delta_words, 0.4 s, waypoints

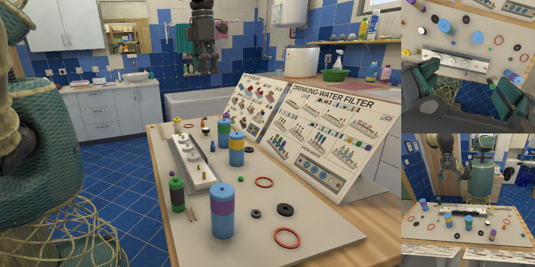R 10 79 722, 0 100 0, 21 0 -98, 112. Base. Camera 431, -2 37 93, 100 5 0

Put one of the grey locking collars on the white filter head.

R near 3 tipaway 0 B500500532
